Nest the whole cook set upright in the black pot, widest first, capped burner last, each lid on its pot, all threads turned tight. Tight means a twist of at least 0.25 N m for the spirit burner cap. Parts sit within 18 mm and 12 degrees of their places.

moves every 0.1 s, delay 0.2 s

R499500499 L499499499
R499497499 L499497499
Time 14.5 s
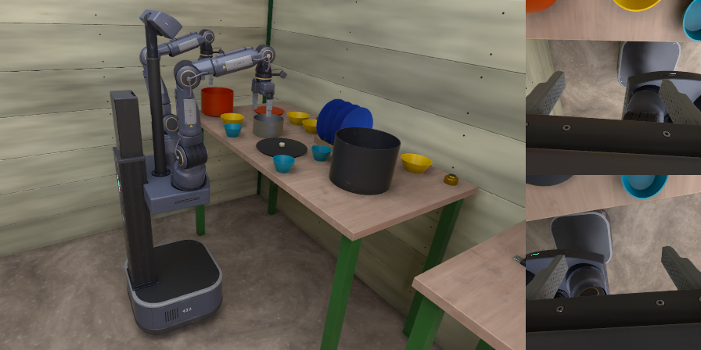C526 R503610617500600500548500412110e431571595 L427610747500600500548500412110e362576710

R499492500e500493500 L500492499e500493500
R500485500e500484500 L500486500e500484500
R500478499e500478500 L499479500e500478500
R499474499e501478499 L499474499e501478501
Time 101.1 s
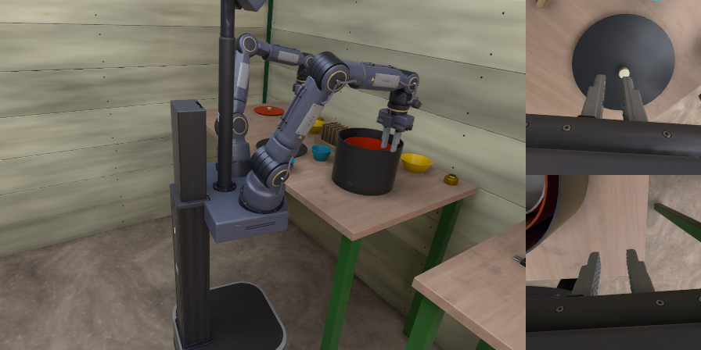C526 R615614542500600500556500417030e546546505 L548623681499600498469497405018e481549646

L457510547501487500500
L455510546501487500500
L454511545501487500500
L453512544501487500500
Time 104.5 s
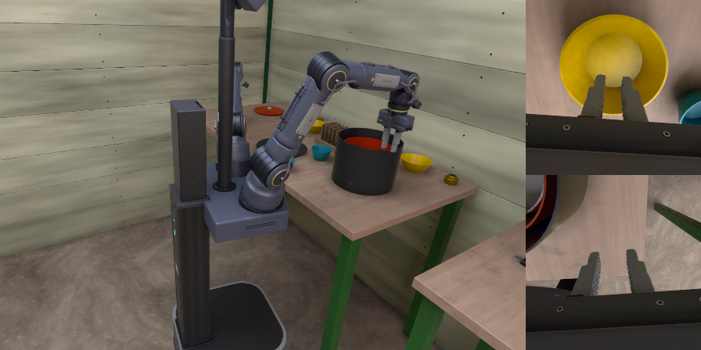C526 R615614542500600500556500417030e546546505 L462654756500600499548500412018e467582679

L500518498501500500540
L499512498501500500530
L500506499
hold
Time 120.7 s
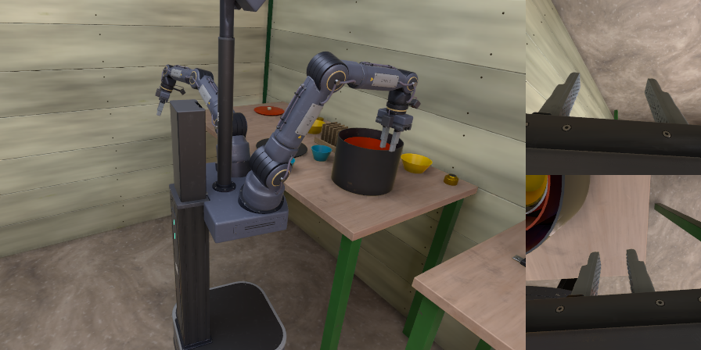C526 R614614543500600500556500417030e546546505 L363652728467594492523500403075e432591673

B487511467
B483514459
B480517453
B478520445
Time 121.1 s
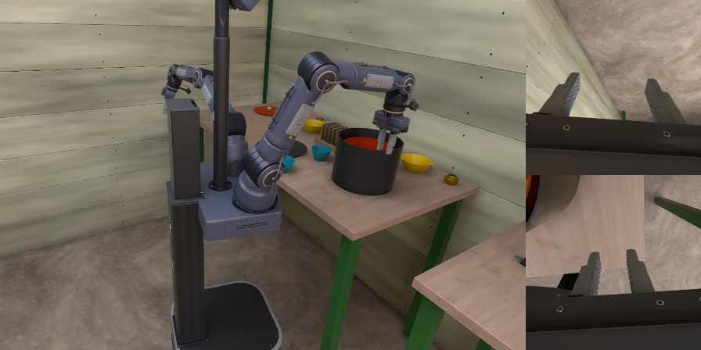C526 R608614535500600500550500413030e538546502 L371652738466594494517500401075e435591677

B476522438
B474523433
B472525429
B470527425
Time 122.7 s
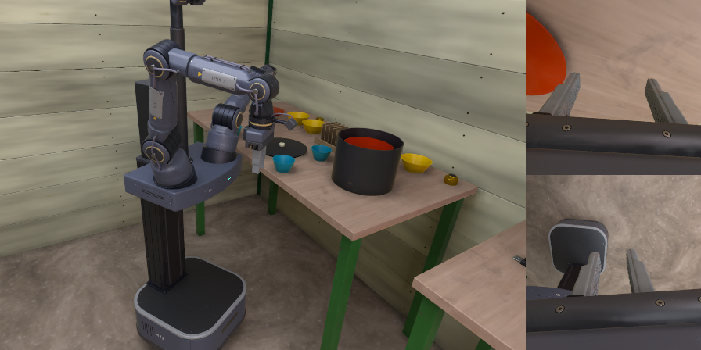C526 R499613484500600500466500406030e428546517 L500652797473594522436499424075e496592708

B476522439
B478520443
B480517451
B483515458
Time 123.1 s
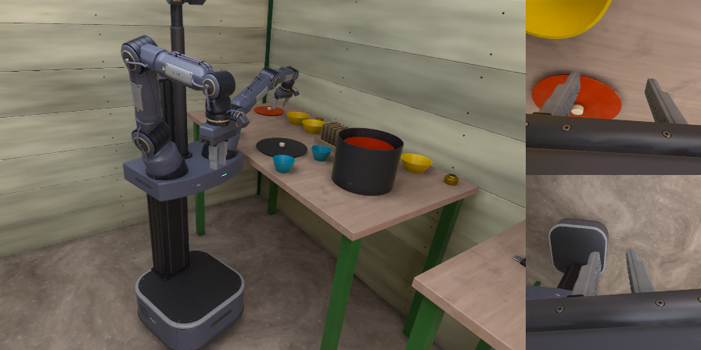C526 R470613487500600500448500415030e408546533 L533652793478594527422500438075e512591707

B486512466
B489509473
B493506482
B497503491
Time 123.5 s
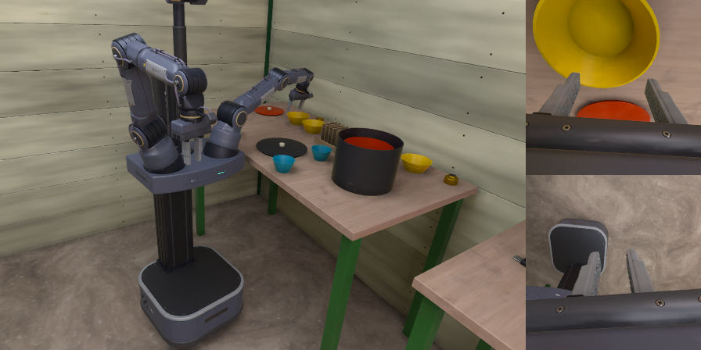C526 R453613492500600500437500422030e397546545 L555652787482594529414500448075e522591705

hold
hold
hold
hold
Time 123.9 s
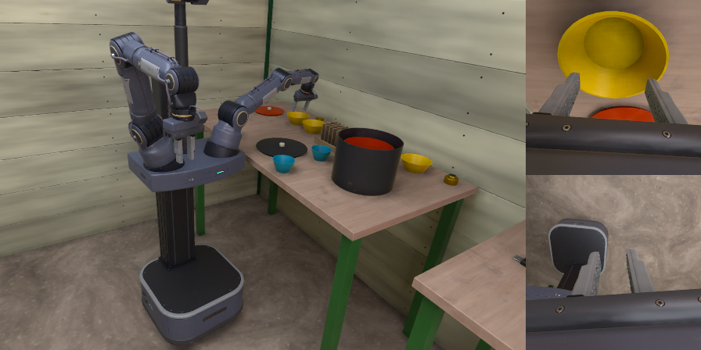C526 R449614493500600500435500424030e394546549 L560652785483594530413500451075e525591704

L499503500
L499507500
L499515501
L498520501
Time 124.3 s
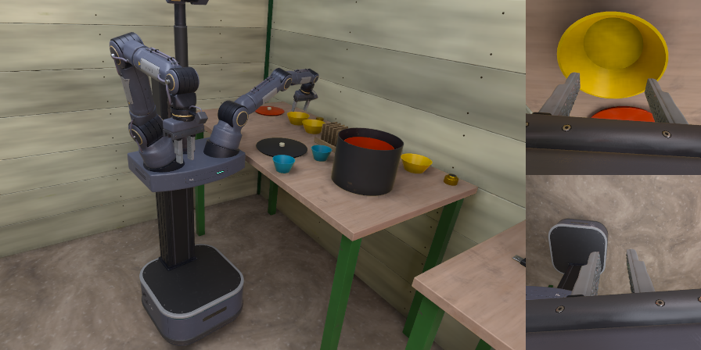C526 R449614493500600500435500424030e394546549 L560652785483594530413500451075e525591704

L499521501
L499518501500501499500
L499512501
L498506500
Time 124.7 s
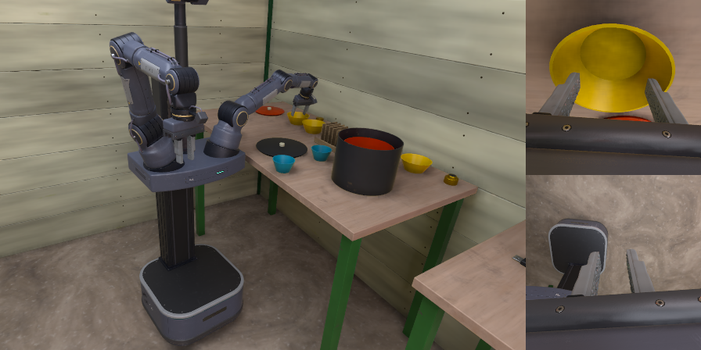C526 R449614493500600500435500424030e394546549 L560660785483594530413499451075e525594704

hold
hold
hold
L499499500500500500519
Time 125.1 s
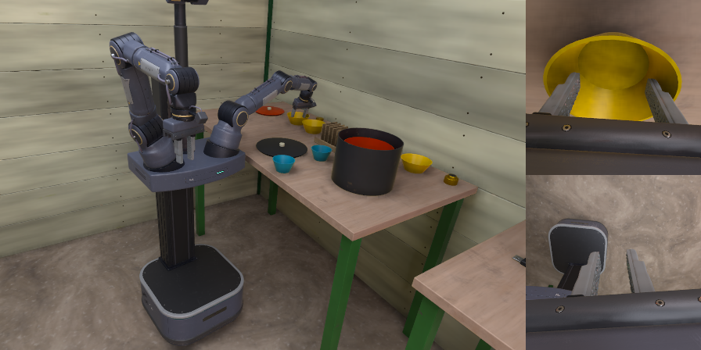C526 R449614493500600500435500424030e394546549 L560664786484594530412500452075e525595705

hold
hold
hold
hold
hold
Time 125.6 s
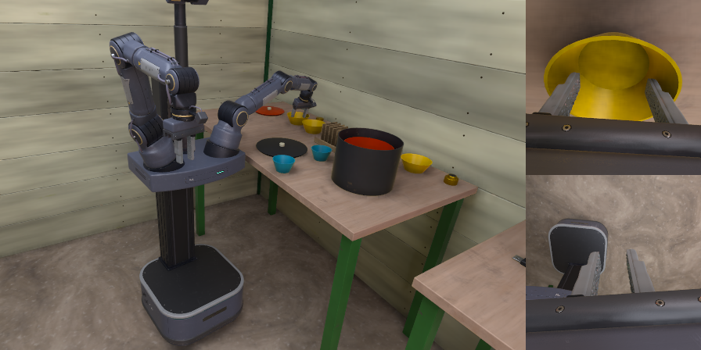C526 R449614493500600500435500424030e394546549 L560664786484594530412500452075e526595705

hold
hold
L499496500
L499493500
L500484498
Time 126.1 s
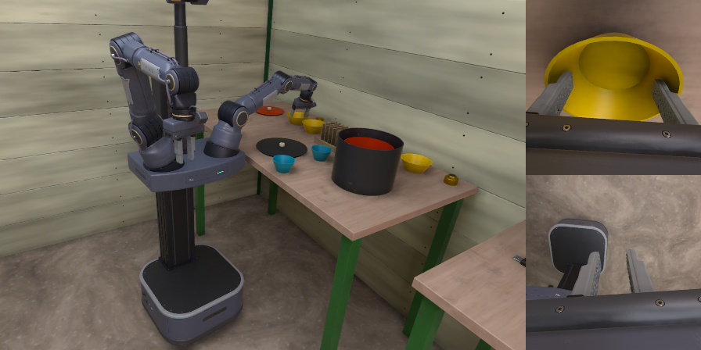C526 R449614493500600500435500424030e394546549 L560664786484594530412500452092e526595705

L501472495500501500500
L505462487500503500500
L511458475500505500500
L518459462500507500500
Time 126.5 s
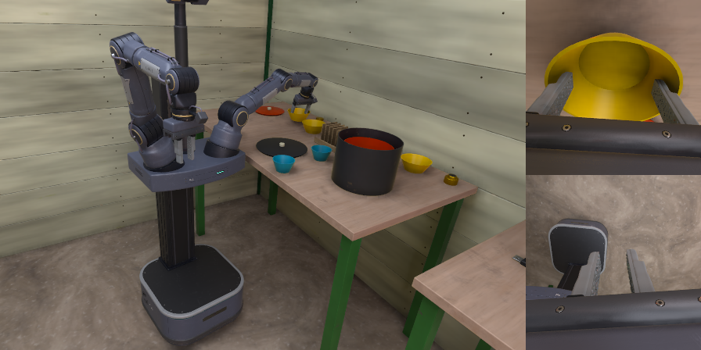C526 R449614493500600500435500424030e394546549 L561656784484594530412500453092e525592704

L522465454500509500500
L524470449500511500500
L524474447500511500500
L524476444500511500500
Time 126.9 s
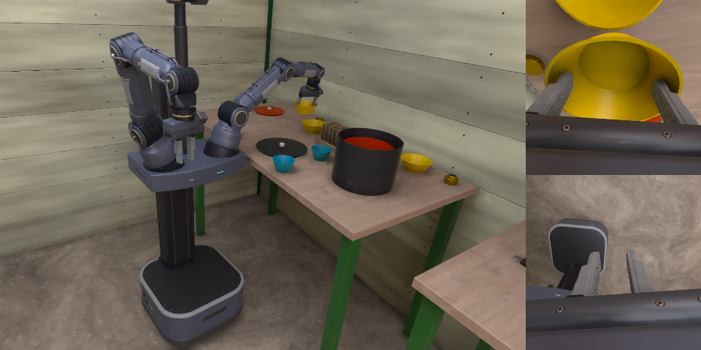C526 R449614493500600500435500424030e394546549 L569640768488594532407500463092e525577693

L523478443499512500500
L523479443499512500500
L523480442500512500500
L522482442500512500500
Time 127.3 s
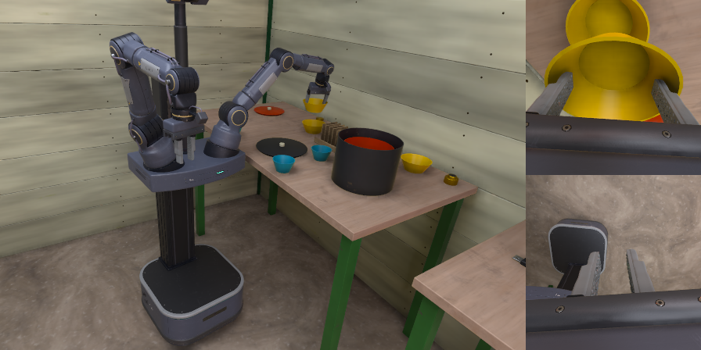C526 R449614493500600500435500424030e394546549 L579631744493594533402500480092e522564679

L521482440499512500500
L519483442499511500500
L520483440500512500500
L519484439500512500500
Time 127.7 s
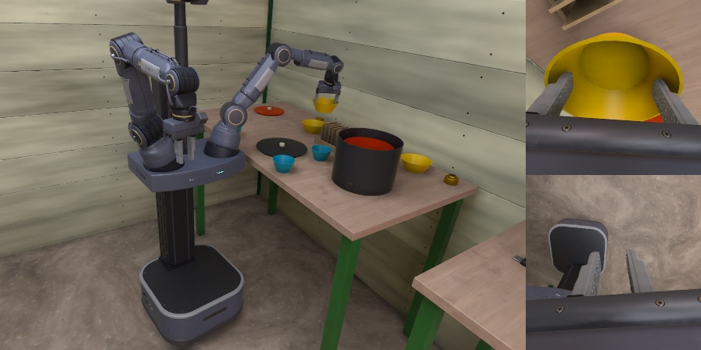C526 R449614493500600500435500424030e394546549 L589623720499594534400500497092e518557670

L518484438499512500500
L516485440499512500500
L516486439500513500500
L516487439500512500500
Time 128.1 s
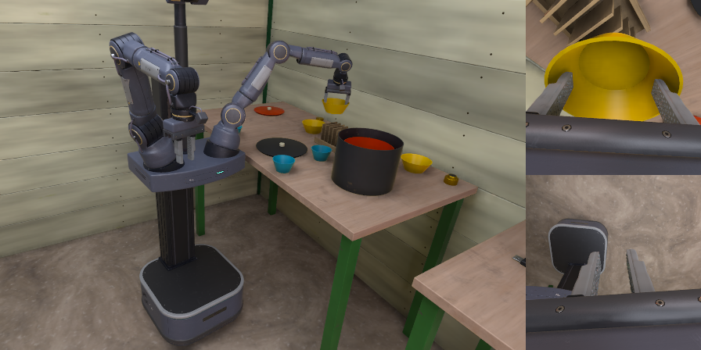C526 R449614493500600500435500424030e394546549 L597617694505594534401500514092e517554664

L515487437500512499500
L514488436500512499500
L513488437500512500500
L512489436499513500500
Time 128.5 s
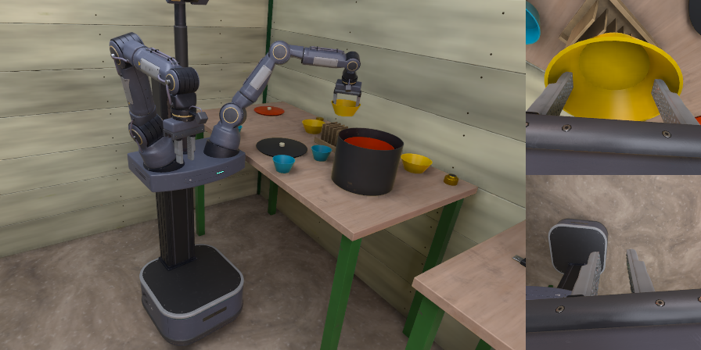C526 R449614493500600500435500424030e394546549 L603612668511594533405500532092e519554659

L512490437499513500500
L510491436500512500500
L510492436500512500500
L509493435500513500500
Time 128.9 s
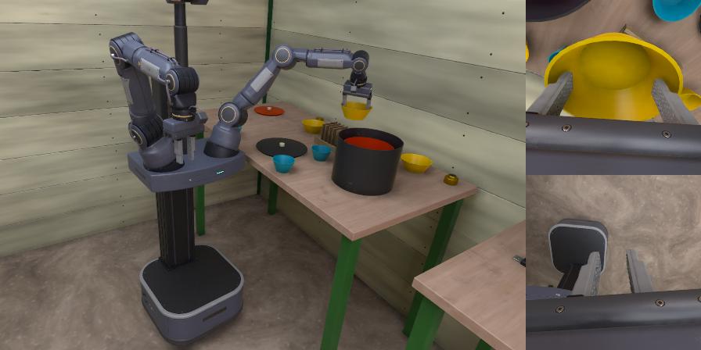C526 R449614493500600500435500424030e394546549 L609608641516594530412500548092e524557650

L508494435500513500500
L506498438500512499500
L505503441499511499500
L504506453500509500500
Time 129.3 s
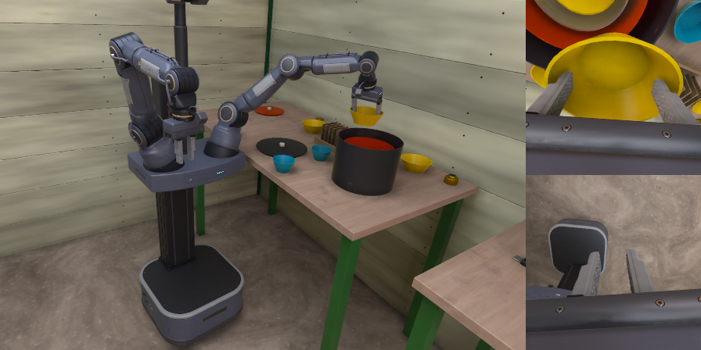C526 R449614493500600500435500424030e394546549 L613606614521594527423499563092e531565636

L502507466500506500500
L501505483500503499500
L499502495
hold
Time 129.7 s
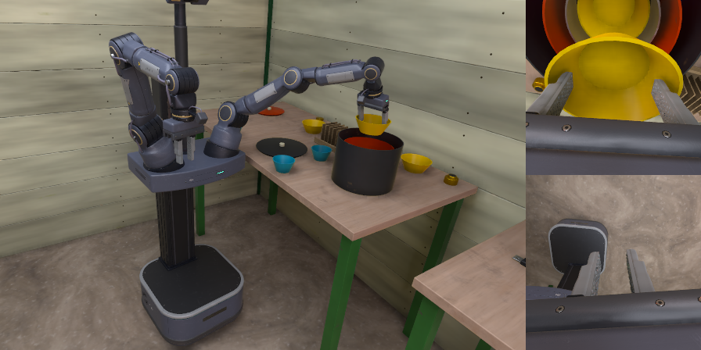C526 R449614493500600500435500424030e394546549 L615608596524594524430499572092e535574621

hold
hold
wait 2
L498499502
hold
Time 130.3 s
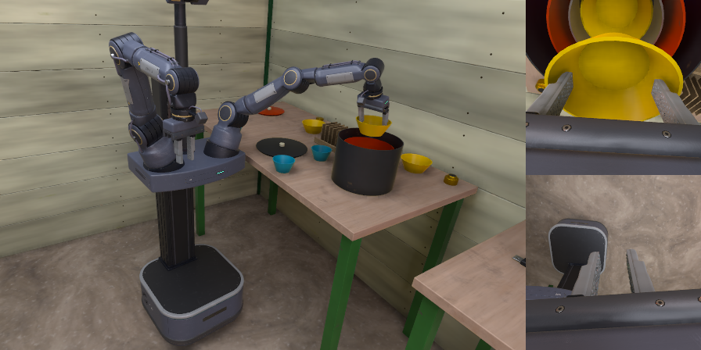C526 R449614493500600500435500424030e394546549 L615609595525594524431500572092e535575620

hold
hold
L498505501
L498514501
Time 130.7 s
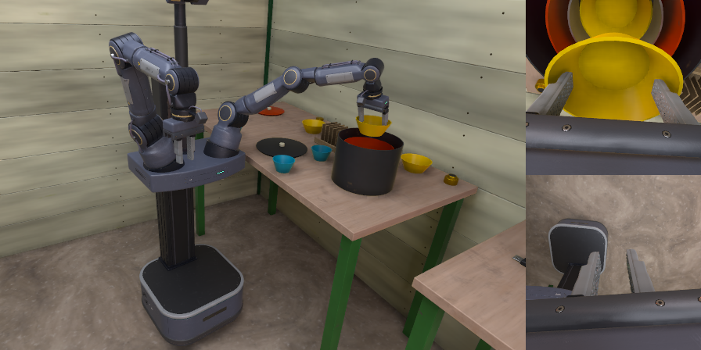C526 R449614493500600500435500424030e394546549 L615609595525594524431500572092e535574621

L498528501
L499538501
L499546501
L499547501e506504509
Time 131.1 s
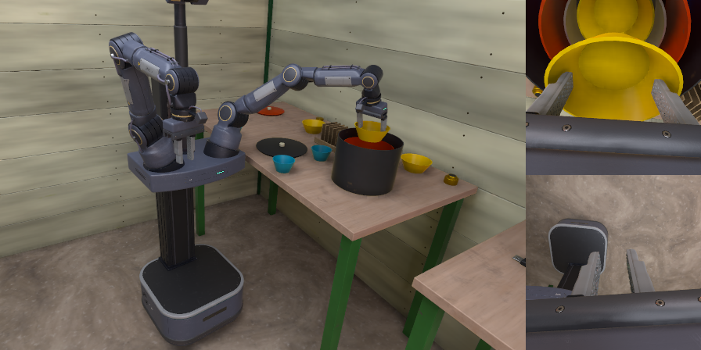C526 R448614493500600500435500424030e394546549 L614618595525594524431500572092e535572623

L498548501
L498544501
L498540500
L499534500
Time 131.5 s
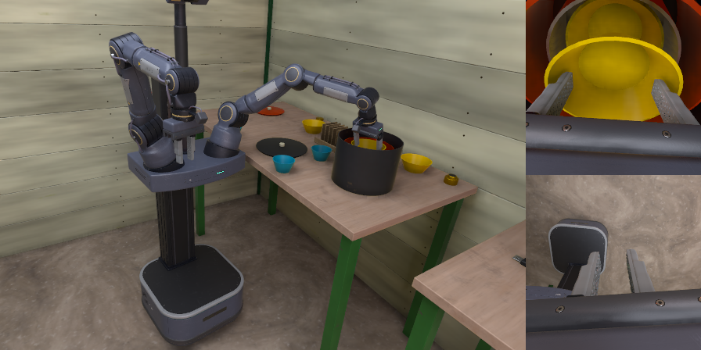C526 R449614493500600500435500424030e394546549 L615638596525594524431500572092e536573627

L499526501
L499519501
L498511501
L498506500
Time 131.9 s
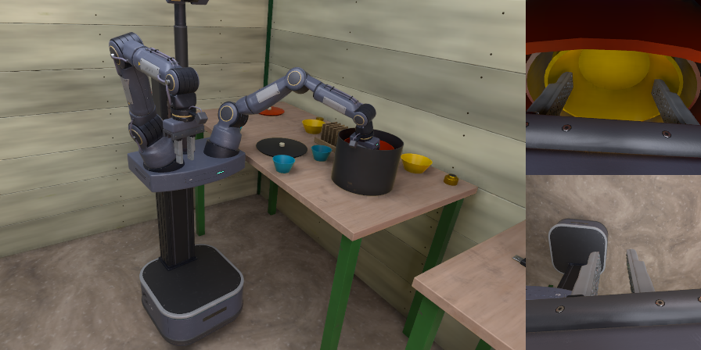C526 R449614493500600500435500424030e394546549 L615651596525594524431500572092e539576627

hold
L499500501
L499499501
hold
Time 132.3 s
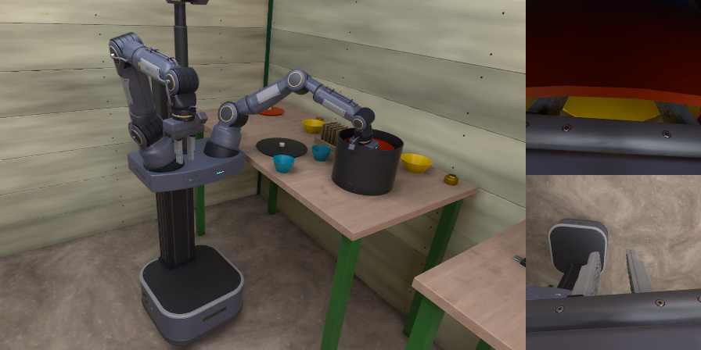C526 R449614493500600500435500424030e394546549 L614654596525594524431500572092e539577627

L499498500500500500490
L499498500500500500490
L499499500500500500490
hold
L498499501500500500492
hold
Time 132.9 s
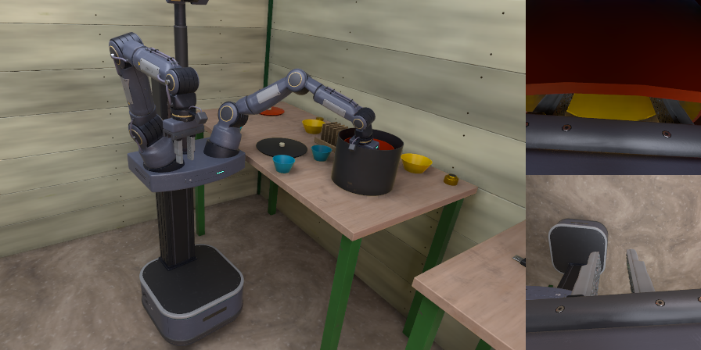C526 R449614493500600500435500424030e394546549 L615654596525594524431500572082e539577627

hold
hold
hold
hold
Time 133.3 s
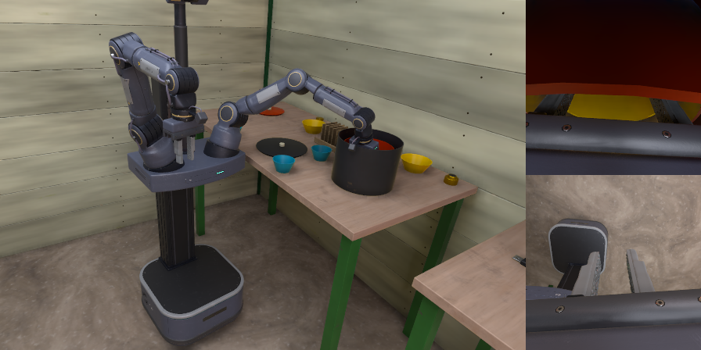C526 R449614493500600500435500424030e394546549 L614654596525594524431500572078e539577627

L499498500
L499495500
L499489500
L499477501
L499465501
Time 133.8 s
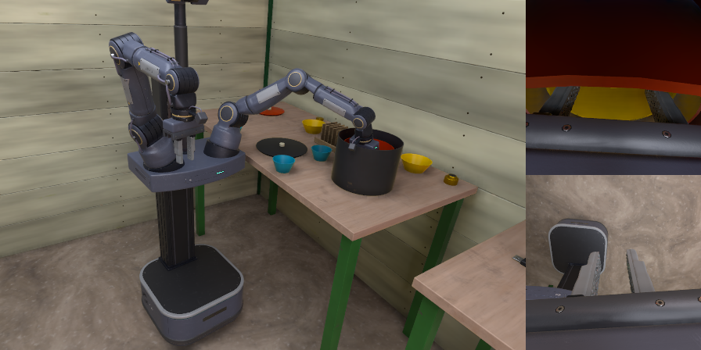C526 R449614493500600500435500424030e394546549 L614653596524594524431500572075e539577627

L499454500
L499450500
L499447501
L498448504
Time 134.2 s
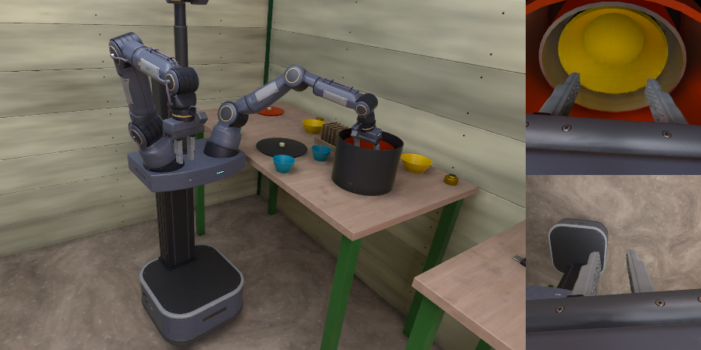C526 R449614493500600500435500424030e394546549 L614638596525594524431500572075e537574627

L495454514500497500500
L493463527500493500500
L489475545500489500500
L486489558500486500500
